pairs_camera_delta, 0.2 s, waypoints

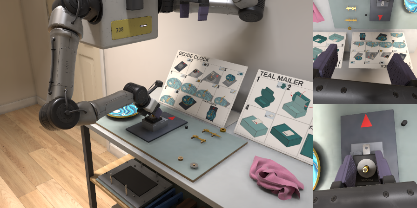R -9 36 1304, 44 45 78, 76 28 -59, 38. L 140 -336 1133, -3 93 37, -56 -33 76, 94. Base. Camera 670, 1 -91 -42

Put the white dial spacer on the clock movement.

R: position x=+0 y=+0 z=+0 rotation rx=+0.0 ry=+0.0 rz=+0.1 grip=+8 | base forward=+0 left=+0 turn_left=+0.0
